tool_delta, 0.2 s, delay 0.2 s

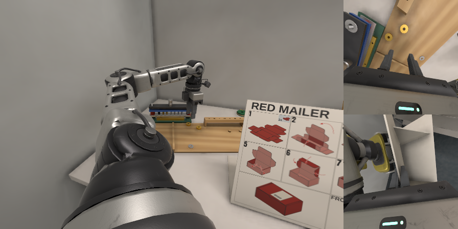R 224 231 -140, -54 81 20, 83 50 25, 3. L 91 295 543, -1 100 1, 31 1 -95, 40. Base. Head 74 29. Camera 405, 0 48 88, 100 0 0

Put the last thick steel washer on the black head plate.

R501499499501500500497 L470579545499500491500 B500500500
